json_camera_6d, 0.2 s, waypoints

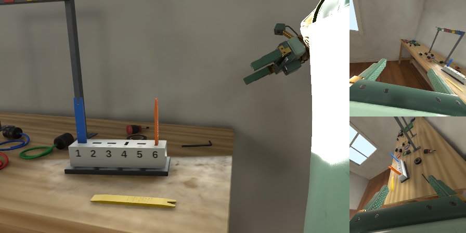R 207 -115 636, -89 45 5, 14 16 98, 106. L -197 5 -162, -76 0 65, 64 -17 75, 110. Camera 266, 0 -97 -25
{"right": {"position": [0.207, -0.115, 0.636], "rotation": [-0.428, -0.881, 0.200, 0.136, 0.155, 0.978], "gripper": 0.106}, "left": {"position": [-0.197, 0.005, -0.162], "rotation": [-0.109, -0.986, -0.129, 0.644, -0.169, 0.746], "gripper": 0.110}}

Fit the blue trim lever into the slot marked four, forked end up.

{"right": {"position": [0.191, -0.114, 0.644], "rotation": [-0.394, -0.900, 0.186, 0.100, 0.160, 0.982], "gripper": 0.096}, "left": {"position": [-0.197, 0.005, -0.162], "rotation": [-0.109, -0.986, -0.129, 0.644, -0.169, 0.746], "gripper": 0.110}}
